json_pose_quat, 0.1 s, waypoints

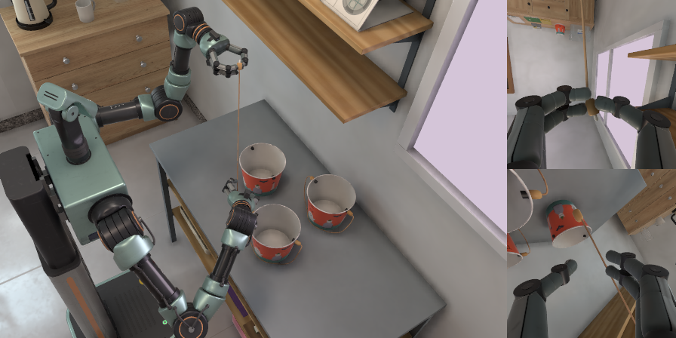R 486 -179 299, 44 76 -49, -67 63 39, 38, tips 0 -28 146, 12 27 146, -12 27 146. L 533 -74 699, 21 -96 -18, 98 21 0, 6, tips 0 13 129, 12 -8 130, -12 -13 131. Base. Camera -13 -1003 1576, 35 53 -77, 86 -51 4
{"right": {"position": [0.486, -0.179, 0.299], "rotation": [0.371, -0.251, 0.824, 0.347], "gripper": 0.038, "thumb": [0.000, -0.028, 0.146], "index": [0.012, 0.027, 0.146], "middle": [-0.012, 0.027, 0.146]}, "left": {"position": [0.533, -0.074, 0.699], "rotation": [0.500, 0.483, 0.596, -0.403], "gripper": 0.006, "thumb": [0.000, 0.013, 0.129], "index": [0.012, -0.008, 0.130], "middle": [-0.012, -0.013, 0.131]}, "base": [0.000, 0.000, 0.000]}

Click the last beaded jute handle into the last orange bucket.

{"right": {"position": [0.486, -0.177, 0.300], "rotation": [0.368, -0.250, 0.826, 0.346]}, "left": {"position": [0.534, -0.071, 0.699], "rotation": [0.502, 0.481, 0.596, -0.402], "gripper": 0.002, "thumb": [0.000, 0.012, 0.128], "middle": [-0.012, -0.009, 0.129]}}
